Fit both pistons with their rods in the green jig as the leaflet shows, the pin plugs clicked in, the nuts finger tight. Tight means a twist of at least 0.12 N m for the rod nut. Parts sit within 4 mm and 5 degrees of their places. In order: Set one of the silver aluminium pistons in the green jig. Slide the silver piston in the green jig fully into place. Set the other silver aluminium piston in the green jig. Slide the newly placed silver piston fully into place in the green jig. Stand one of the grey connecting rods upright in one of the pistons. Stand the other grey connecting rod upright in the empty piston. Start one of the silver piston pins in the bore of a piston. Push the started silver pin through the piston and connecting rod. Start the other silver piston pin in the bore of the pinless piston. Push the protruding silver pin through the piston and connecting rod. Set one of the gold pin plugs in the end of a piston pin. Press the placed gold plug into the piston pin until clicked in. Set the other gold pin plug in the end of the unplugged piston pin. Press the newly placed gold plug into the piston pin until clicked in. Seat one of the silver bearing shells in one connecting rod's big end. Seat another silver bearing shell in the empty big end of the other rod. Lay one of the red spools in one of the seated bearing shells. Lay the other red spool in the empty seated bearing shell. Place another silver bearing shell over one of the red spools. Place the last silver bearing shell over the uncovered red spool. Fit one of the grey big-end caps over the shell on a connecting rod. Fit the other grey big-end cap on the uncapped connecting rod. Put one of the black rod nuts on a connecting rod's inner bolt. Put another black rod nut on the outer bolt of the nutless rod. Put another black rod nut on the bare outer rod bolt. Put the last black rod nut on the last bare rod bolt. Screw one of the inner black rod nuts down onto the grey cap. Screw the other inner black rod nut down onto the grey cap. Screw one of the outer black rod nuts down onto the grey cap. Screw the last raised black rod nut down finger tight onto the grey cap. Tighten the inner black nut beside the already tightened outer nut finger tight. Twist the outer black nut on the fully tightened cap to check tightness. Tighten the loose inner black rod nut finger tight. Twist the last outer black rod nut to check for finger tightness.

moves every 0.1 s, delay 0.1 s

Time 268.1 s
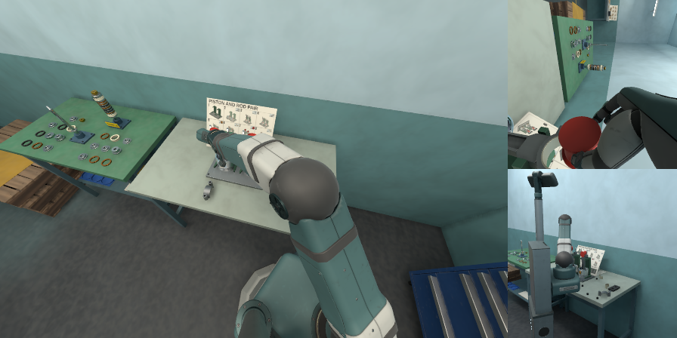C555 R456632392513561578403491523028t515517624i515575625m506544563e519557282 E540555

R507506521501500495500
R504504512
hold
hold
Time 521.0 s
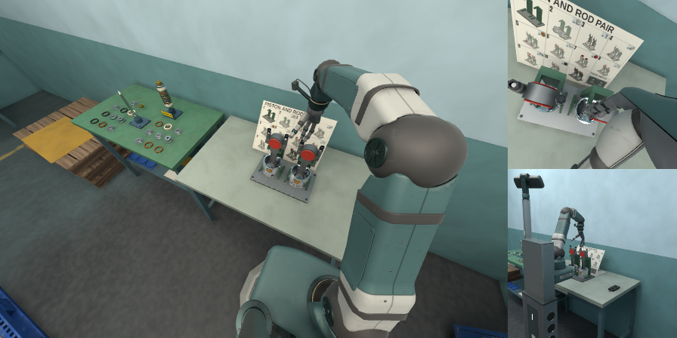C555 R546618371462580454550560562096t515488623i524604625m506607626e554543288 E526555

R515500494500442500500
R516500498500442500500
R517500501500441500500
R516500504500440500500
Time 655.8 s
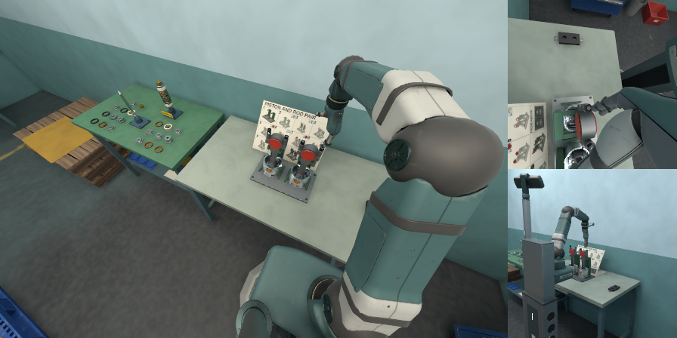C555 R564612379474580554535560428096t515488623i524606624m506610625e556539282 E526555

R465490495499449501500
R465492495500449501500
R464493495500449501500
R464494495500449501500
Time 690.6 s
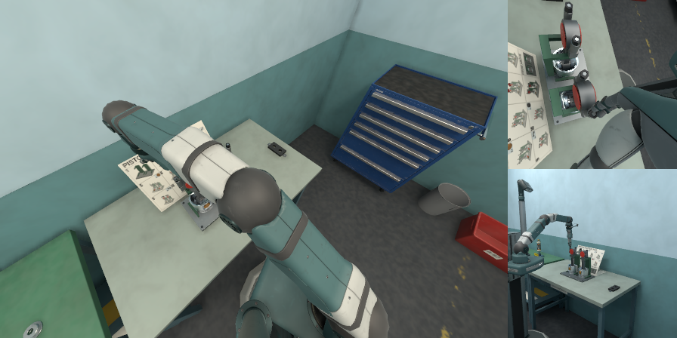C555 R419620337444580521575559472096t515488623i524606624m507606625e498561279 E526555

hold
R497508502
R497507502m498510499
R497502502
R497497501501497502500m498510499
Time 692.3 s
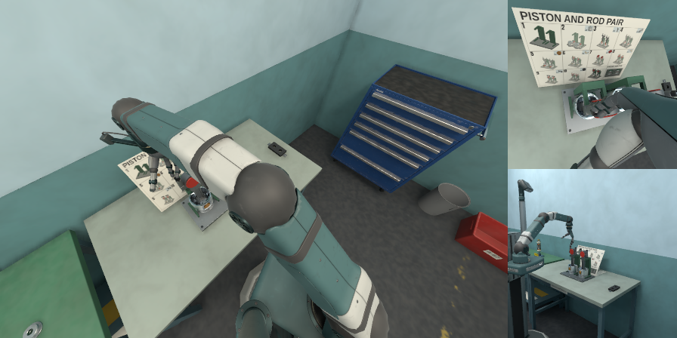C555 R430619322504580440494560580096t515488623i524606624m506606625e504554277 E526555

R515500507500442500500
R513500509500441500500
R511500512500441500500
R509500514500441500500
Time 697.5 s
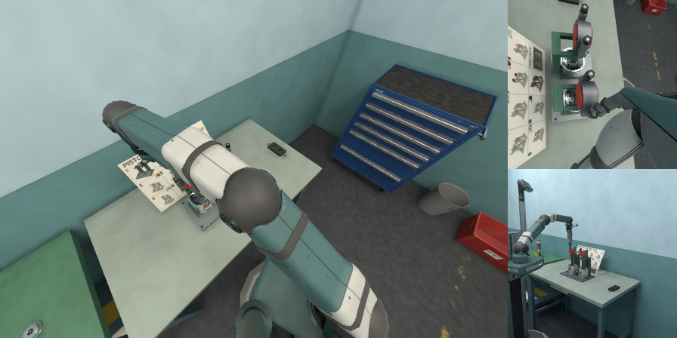C555 R419620335442581511579559484096t515488623i524603625m507608625e497561279 E526555

R498509505501516502500m496509499
hold
Rm496508499
hold
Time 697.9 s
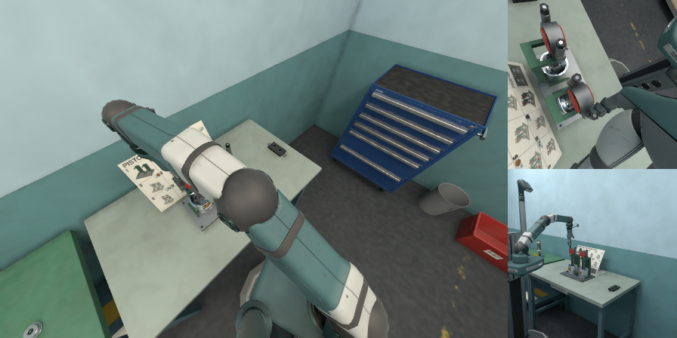C555 R420620337446581523574559467096t515488623i524604625m507608625e497561280 E526555

R496507501
R495500501m496508499
R496492501502500502500
R499484501502490503500m497505499
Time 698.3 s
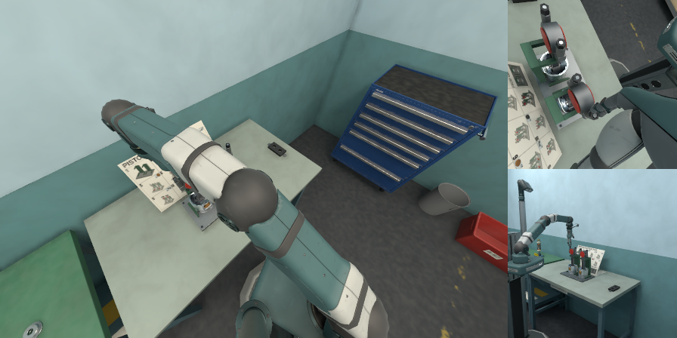C555 R419619337446581523574559467096t515488623i524604625m505611625e498561279 E526555

R503478501503477504500m501498500
R506481502505464505500m503493501
R506488502506456505500m503493501
R506495502508452504500
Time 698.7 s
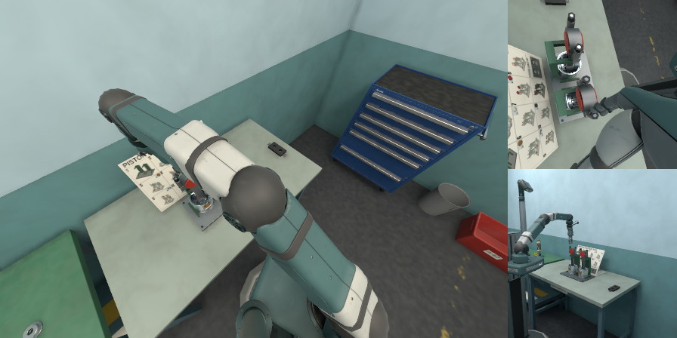C555 R420612337436577505577564499096t515488623i524604625m505610625e503555277 E526555

R505499501510451504500m501498500
R504503501512451504500
R504506501514452503500m500499500
R503507500516452502500
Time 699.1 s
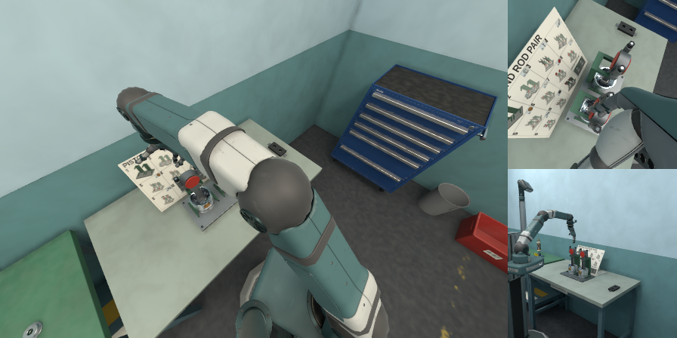C555 R422612336441576473554563556096t515488623i524604625m506607625e509549275 E526555

R503508499517452500500
R502507498518453499500
R502508498520453498500
R502508497521454497500
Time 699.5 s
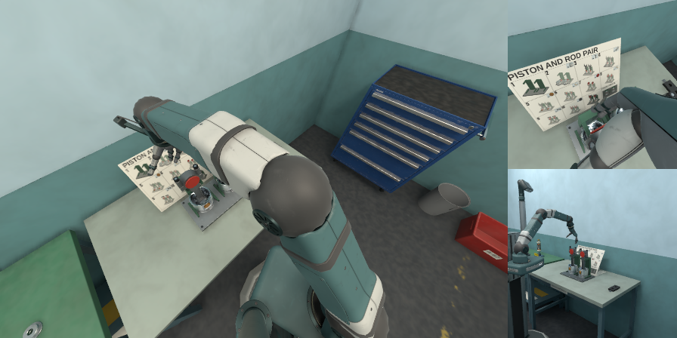C555 R424616335465585460503544590096t515488623i524604625m506606625e513546273 E526555

R503508495522455496500
R502508494523456495500
R502509494525456494500
R502509494526457493500
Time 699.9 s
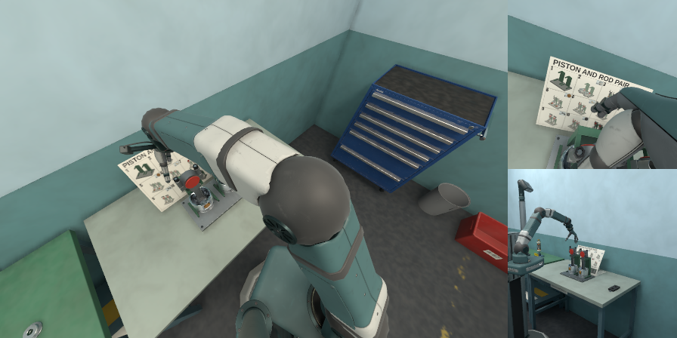C555 R426620334492597476447517583096t515488623i524604625m506606625e515543270 E526555

R503509493526459492500
R503509493524463492500
R503508494522469493500
R502506495517478495500
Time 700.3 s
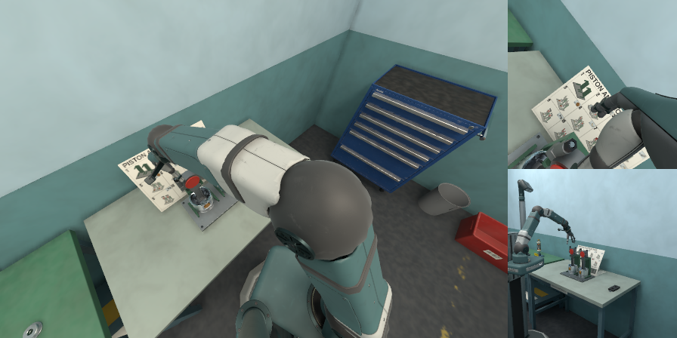C555 R428623333507599511411501546096t515488623i524604625m506606625e518540267 E526555

R502504497511485497500
R501502498505493498500
hold
R500500500500500500500
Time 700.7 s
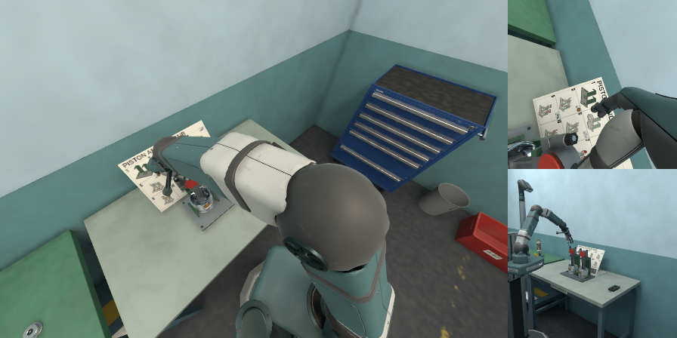C555 R428625333508596526404500529096t515488623i524604625m506606625e518540265 E526555

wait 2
Ri499502499m500493500
Ri496502499m499467494
Ri494502499m499444473
Ri493503499m500448457
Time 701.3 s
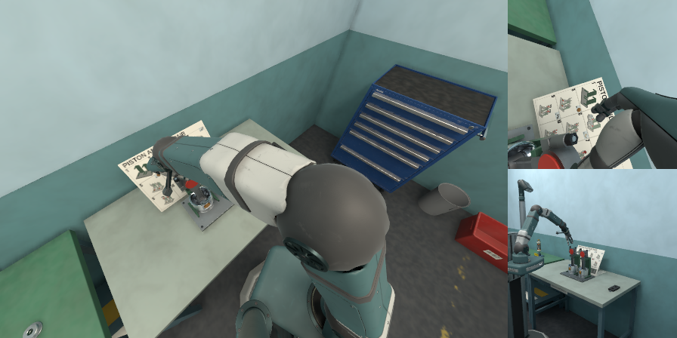C555 R428625333508596526404500529085t515488623i520603625m503572618e518540265 E526555

Rm503471460
hold
Rm500498491
Rm500500494
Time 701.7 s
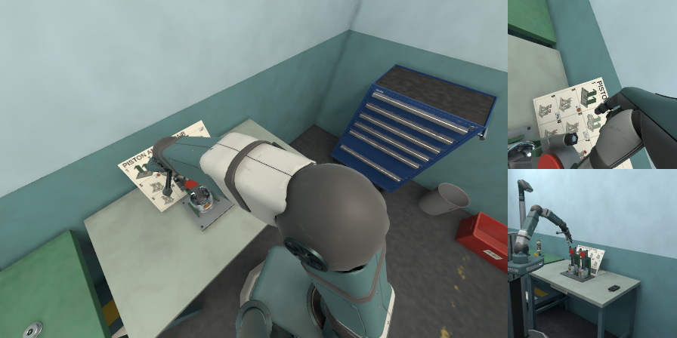C555 R428625333508596526404500529072t515488623i515606624m506544578e518540265 E526555

hold
hold
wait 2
R500500500498502501500t500508501i500486502
R501501501496506501500t500511501i500482502
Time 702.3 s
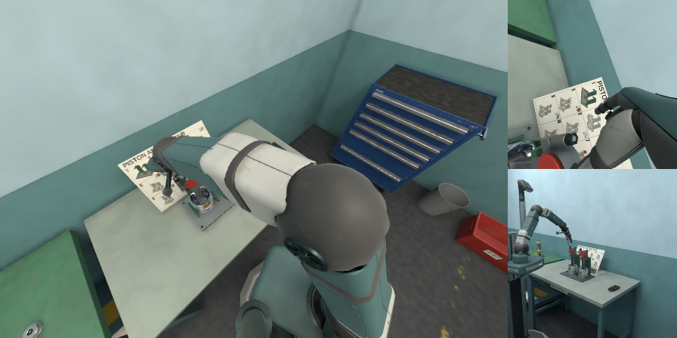C555 R428625333508596526404500529072t515488623i515605624m506544574e518540266 E526555

R501502502493510503500t500513501i500484501
R500503503491512503500t500512500i500488500
R500503502492511503500t500512500i500489500
R500503501494508502500t500513500i500488500
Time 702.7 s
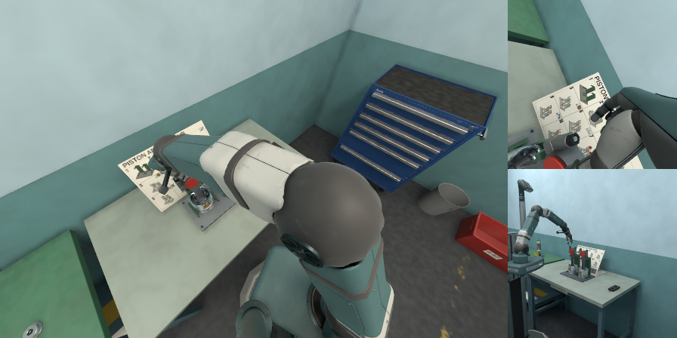C555 R428626333507599515409500542046t516504624i515584625m506544574e517541267 E526555

R500501500497505502500t500512500i500488500
Rt500511500i500493500
Rt500509500i500495500
Rt500505500i500499500
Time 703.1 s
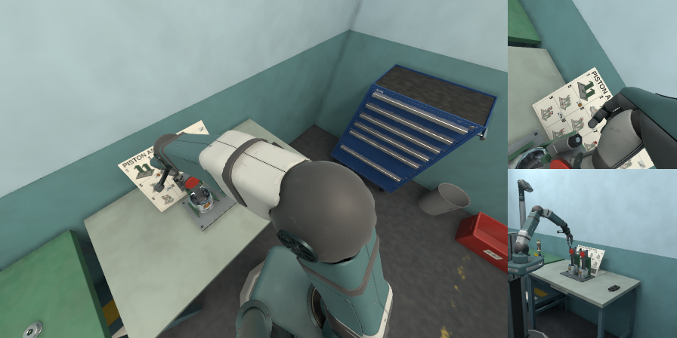C555 R428626333506599511412500548025t515518624i515572626m506544574e517541267 E526555

Rt500501500i500493499
Rt500504500i500498500
Rt500504499i500495499
R501501500t500504500i500501500
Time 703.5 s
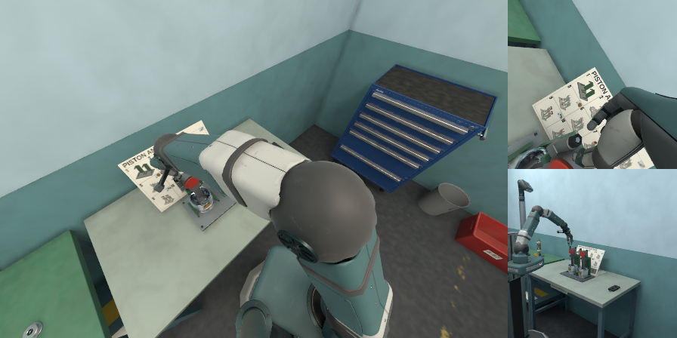C555 R428626333506599511412500547019t515522625i516568625m506544574e517541267 E526555

R501506500500501500500t500506499i500494499m500500499
R502511500499502500500t500499500i500501500m500499500
R502514500t500499500i500502500
R501513500m500500501
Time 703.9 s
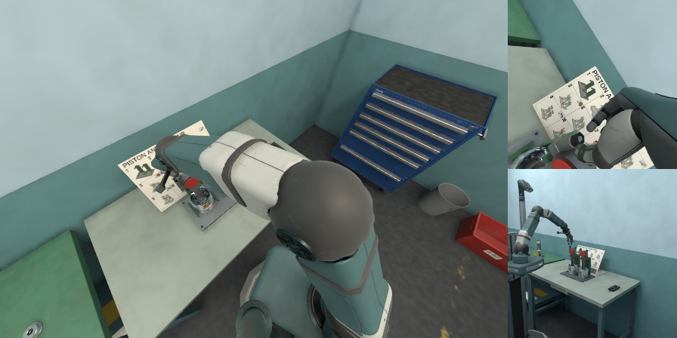C555 R428629333506599510413500549014t515526624i516566625m506543574e517541268 E526555

R500508500
hold
hold
Rt500505500i500497500
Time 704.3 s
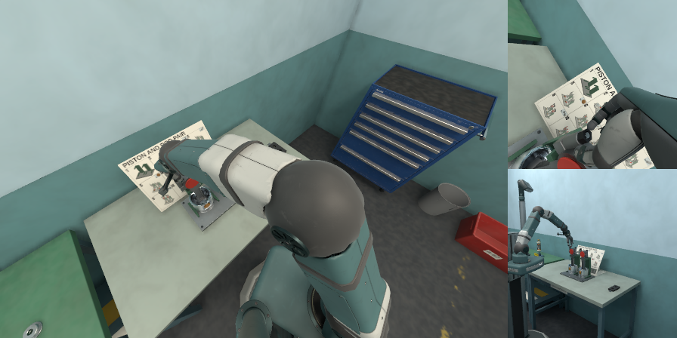C555 R429632333506599510413500549017t515525624i516569625m506543574e516542268 E526555

hold
hold
Rt500504500i500497500
hold
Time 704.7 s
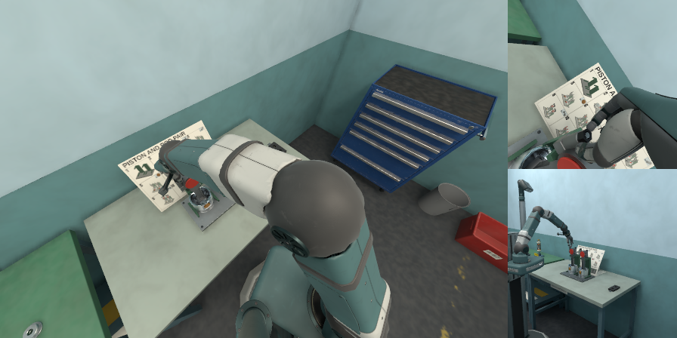C555 R429632333506599510413500549010t516530624i516566625m506543574e516542268 E526555

Rt500503500i500497500
Rt500503500i500497500
Rt500504500i500497500
Rt500499500i500497500
Ri500499500
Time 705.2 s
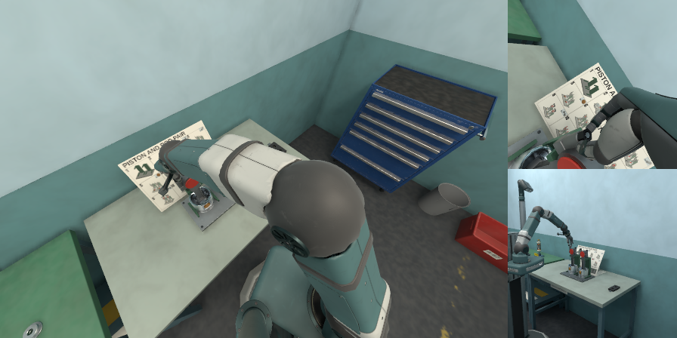C555 R429632333506599510413500549006t516532625i516562625m506543574e516542268 E526555

Rt501513496i502488496m500500498
Rt502528489i504476489m500500497
Rt504537482i506467482m500500497
R500500499m500500497
Rm500500497
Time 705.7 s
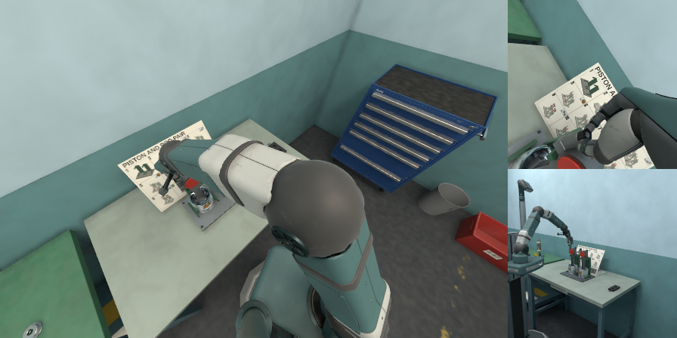C555 R429632333506599510413500549002t516535624i517560624m506544572e516542268 E526555

Rm500500497
R500500500500500500500t505534483m500500497
hold
R500500501498504502500m500500497
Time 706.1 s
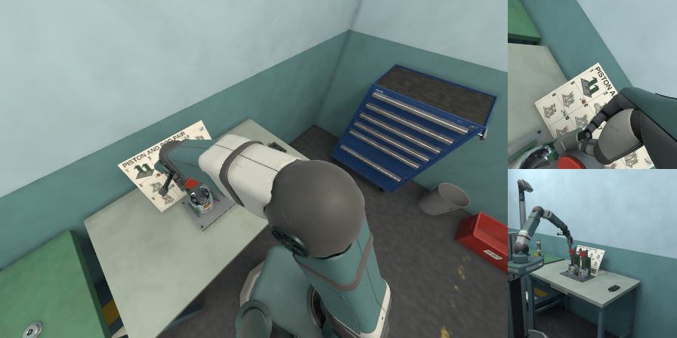C555 R429632333506599510413500549002t515535624i516560624m507544568e516542268 E526555

R500500501495508503500
R501500502493512505500m500500497
R501500502492514506500
R502500502491516507500
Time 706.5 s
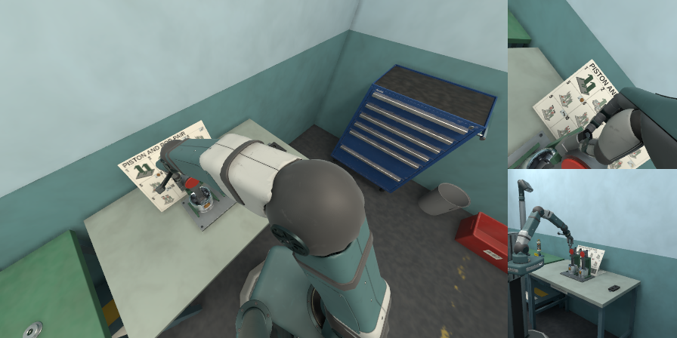C555 R428632333500600501421500561002t513535624i517560624m507544564e516542269 E526555

R502500502491516507500t508534483m500501498
R502500502492516508500
R502500502493515509500
R502500502494513508500
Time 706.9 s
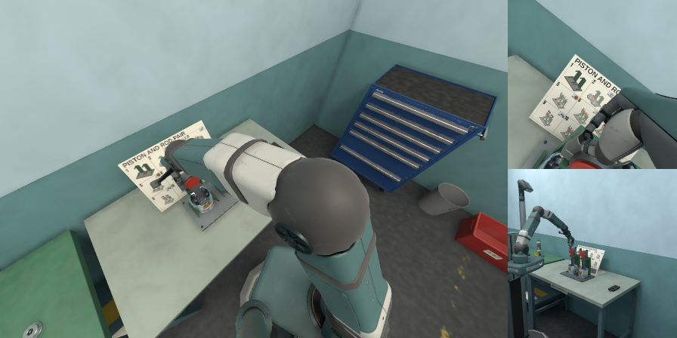C555 R429632334488599490437500577002t510536623i517560624m507545563e517541269 E526555

R502501501495510506500t512534483
R502501501497506504500
Rt514533483
hold
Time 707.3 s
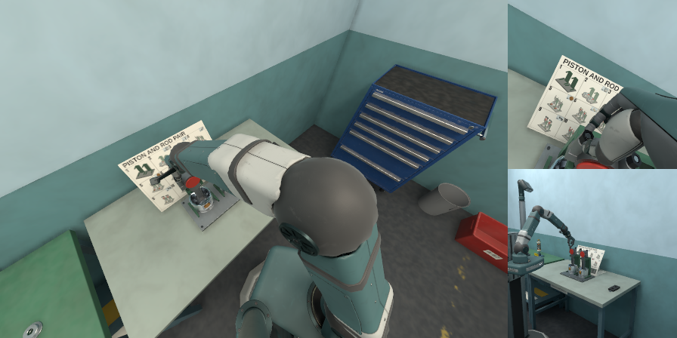C555 R429632334481597488445500583001t509536623i517560624m507545563e518541269 E526555

hold
Rt508518494i502483493
Rt499500500i500499500
Rt499498500i500502500
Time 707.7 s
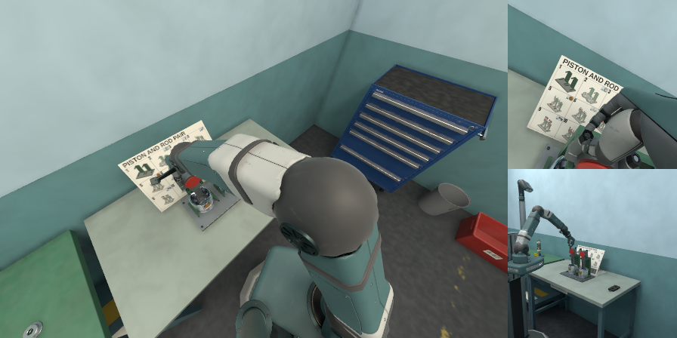C555 R429632334481597488445500583002t510536623i517560625m507545563e518541269 E526555

Rt500496500i500504500
Rt502491500i499508500m500499503
Rt505490500i499509500m500499507
Rt504493501i498504501m500499509
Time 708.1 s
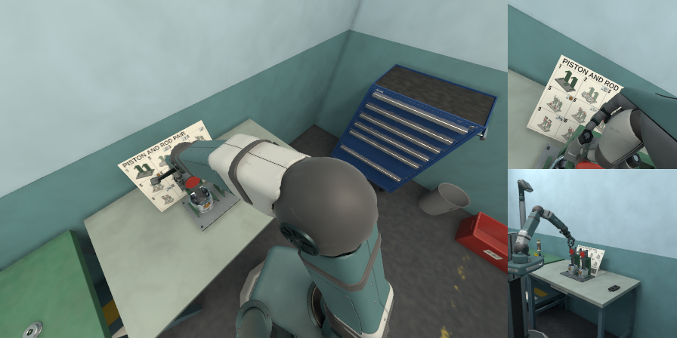C555 R429632334481597488445500583014t511527623i517568625m507544566e518541269 E526555

Rt504498501
Rm500500505
hold
hold
R500492500
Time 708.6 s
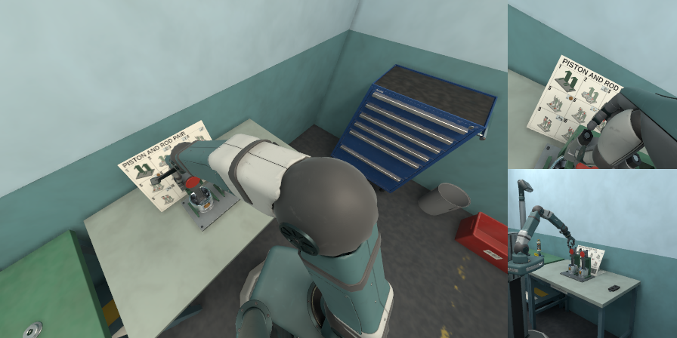C555 R429632334481597488445500583016t515525624i515569626m507543573e518541269 E526555

R501483500501499499500
R504476502507492497500
R507475505515483495500
R511479508524475492500
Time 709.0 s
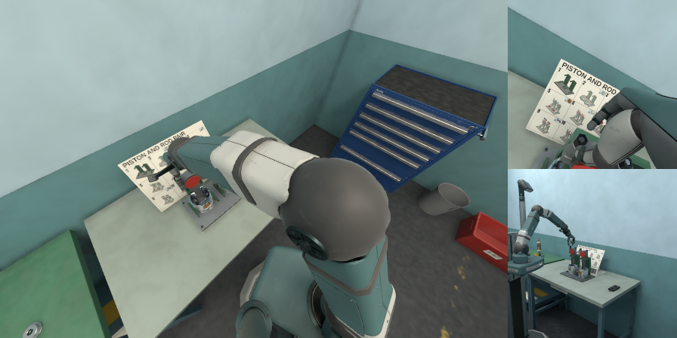C555 R430625335484598492439496579016t515525624i515569626m507543574e521538266 E526555

R514484509530471490500
R516491509533469488500
R516497509535470486500
R516506509536472485500
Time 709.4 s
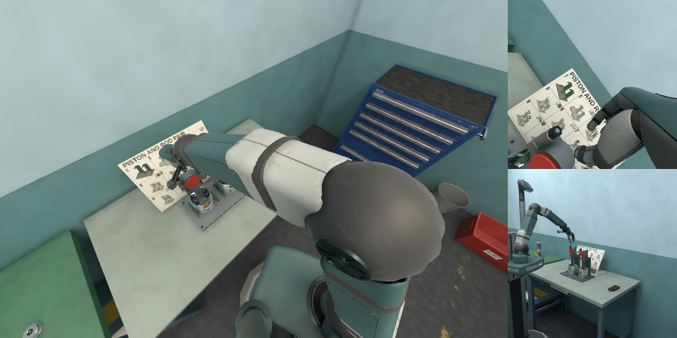C555 R436620340494595530411481542016t515525624i515569626m507543574e527535263 E526555

R516513509535474484500
R515517509532478485500
R513517508528482487500
R509514506521488490500
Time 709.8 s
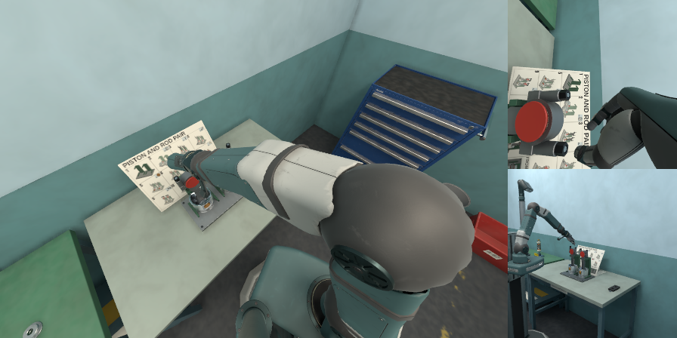C555 R442624345495572569400491502016t515525624i515569626m507543574e527535263 E526555

R507510504514492493500
R504505503507496496500
hold
hold
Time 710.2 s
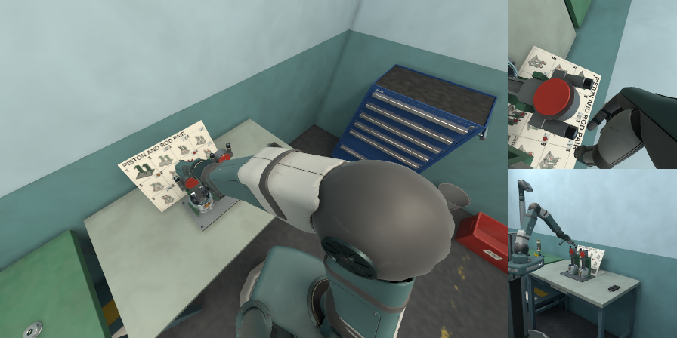C555 R444627347493559580400500492016t515525624i515569626m507543574e526536264 E526555

hold
R499504500497501500500
R498509500494502500500
R499514500495502500500
R500514500
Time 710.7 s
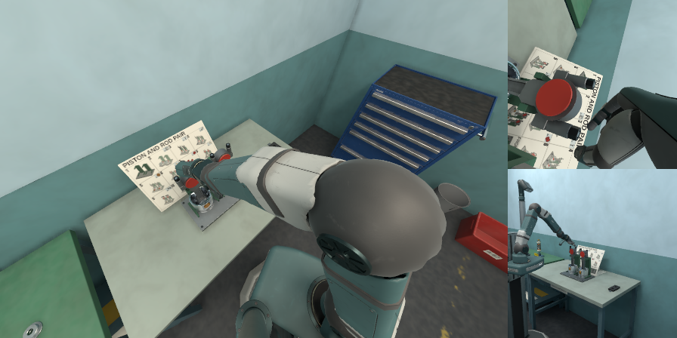C555 R444629347495563578400500493016t515525624i515569626m507543574e525537265 E526555

R500508500
hold
hold
Rt500505500i500493500
hold
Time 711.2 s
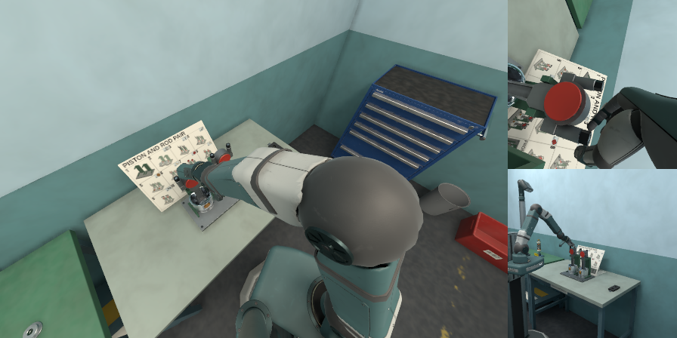C555 R444632347495564577400500494016t515525624i515569626m507543574e524537266 E526555

Ri500493499
Rt500504500i501493499
Rt500504500i501494500
Rt500504500i500498500
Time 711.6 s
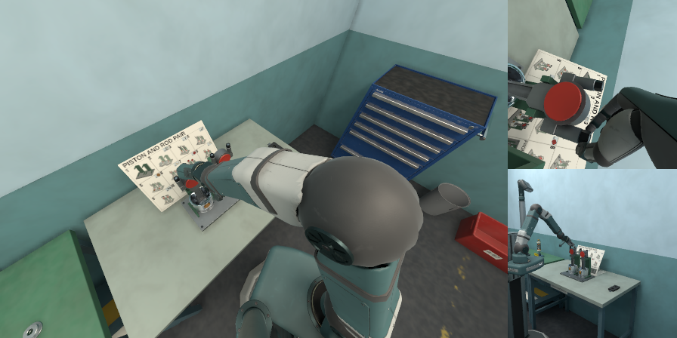C555 R444632347495564577400500494007t515530624i516560625m507543574e524537266 E526555

Rt501507498i501494498
Rt502521492i503480491m500500498
R500501500t504533485i506468483m500500497
Rt504535483i507466481
Rt504535483i507465480m500500497
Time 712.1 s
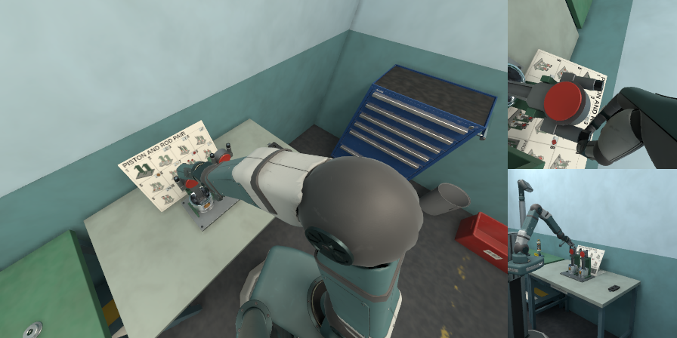C555 R444632347495563577400500494003t515533624i516558625m507544572e524538266 E526555

Ri507465480m500500497
Rm500500497
Rm500500497
hold
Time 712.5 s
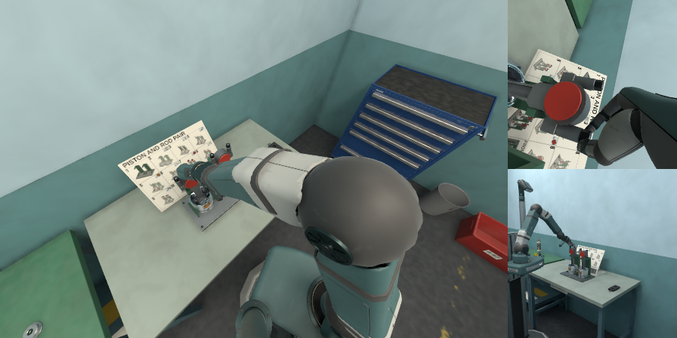C555 R444632347495563577400500494003t515533624i516558625m507544568e524538266 E526555

R500500500499501500500m500500497
R500499501494503500500
R500499502489506500500m500500497
R499498503485508500500
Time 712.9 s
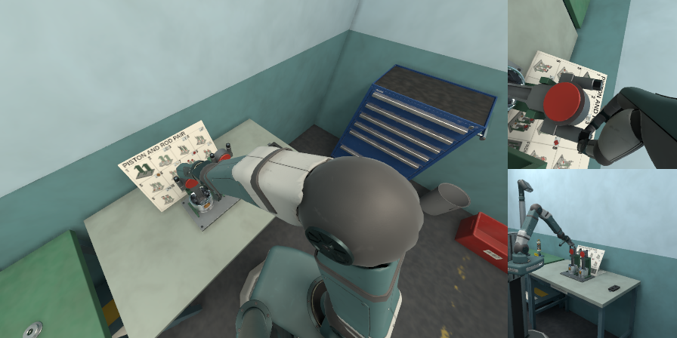C555 R444632347498569572400499498003t515533624i516558625m507544565e524537266 E526555

R499498503482511500500
R499498503481512501500t505535483m500501499
R499498503482514502500
R499499503483515503500
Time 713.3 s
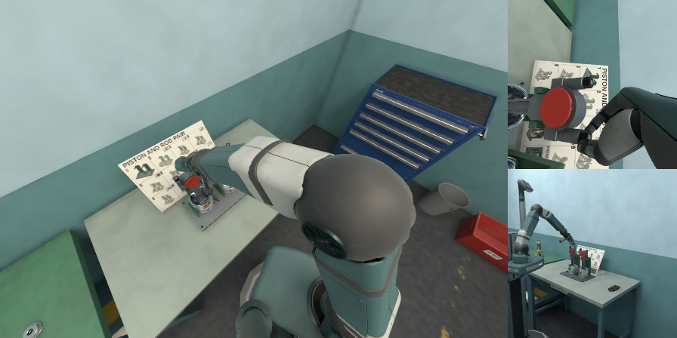C555 R444632347507585552401499515003t515533624i516558625m507545563e523538268 E526555

R500499504484515503500
R500499504485516504500
R500499504486516505500
R500499503488515505500
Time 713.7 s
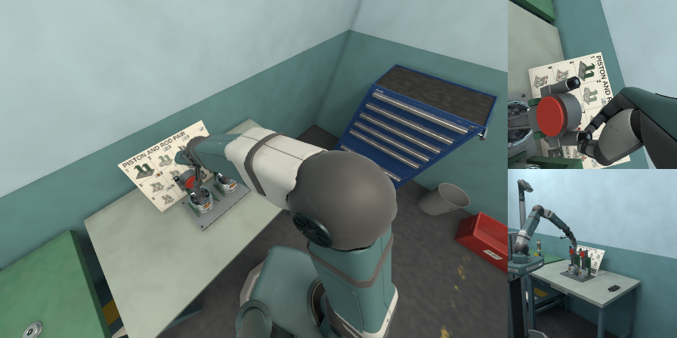C555 R444632348511595530407499537003t515533624i516558625m507545563e522540270 E526555

R500500502490512504500
R500500501494507502500
hold
hold
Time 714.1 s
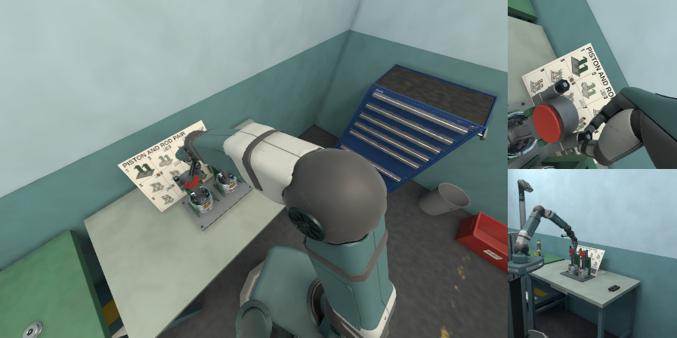C555 R444632348511597520412500547003t514533624i516558625m507545563e521541271 E526555

R501500501498504502500
R501500502495508503500
R501500502493512505500
R501500502491514506500
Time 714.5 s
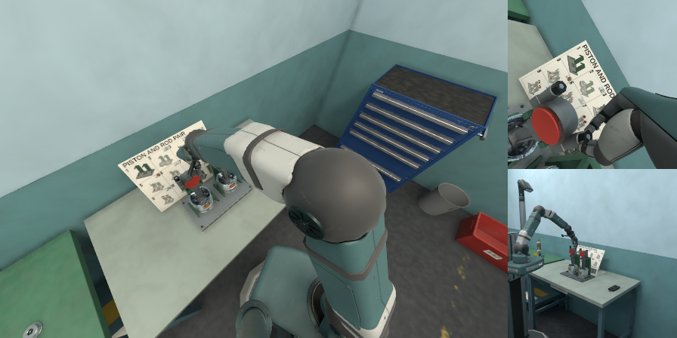C555 R444632348508599513417499555003t514533624i516558625m507545563e521541272 E526555

R501500502491516507500
R502500502491516507500t508535483
R502500502492516507500
R502500502493515508500
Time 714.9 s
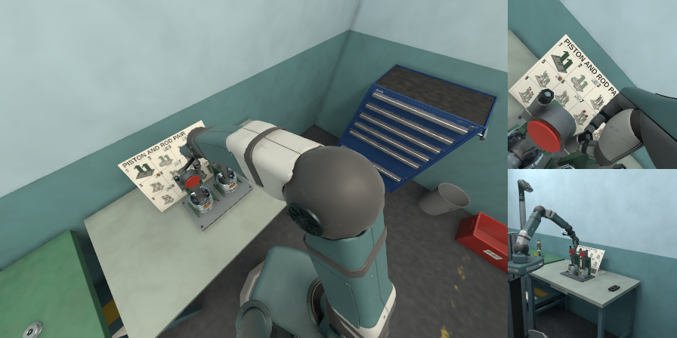C555 R444632348500600500431500573003t514533624i516558625m507545563e522541272 E526555

R502500501494513507500
R501500501495510506500
R501500501497506503500
hold
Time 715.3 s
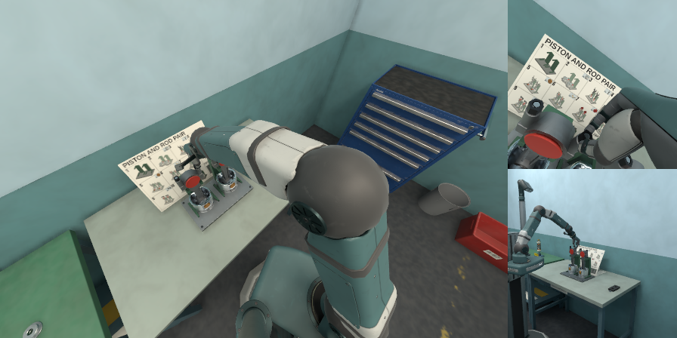C555 R444632348491599494443500582003t514533624i516558625m507545563e522541272 E526555

R500500500
hold
R500500500500501501500
R500500500498504503500
R501500500497508505500
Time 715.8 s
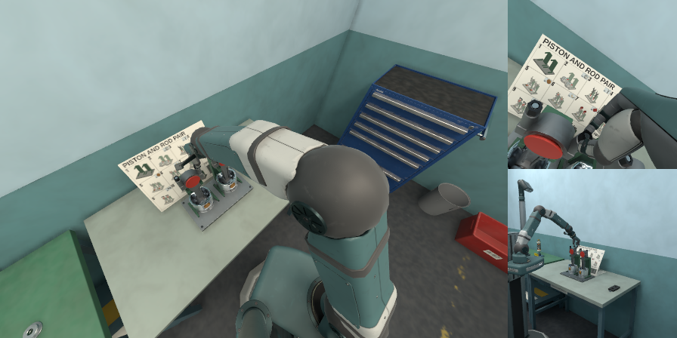C555 R444632348490599494444500583003t515533624i516558625m507545563e523540272 E526555

R502501501496512508500
R503501501495515510500
R503501500494516512500
R503501500495516512500
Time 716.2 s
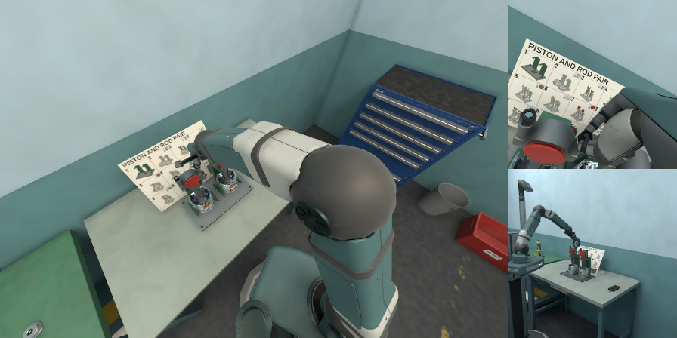C555 R445632348477597490459500591003t515533624i516558625m507545563e524539272 E526555

R503501500496515513500
R503501500496514513500
R503501500497512512500
R502501500498510510500
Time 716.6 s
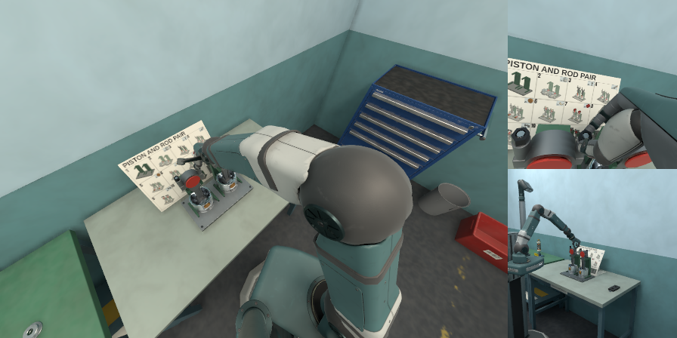C555 R445632348458590491479500598003t515533624i516558625m507545563e526538270 E526555

R501501500499506506500
hold
R500500500500500500500
hold
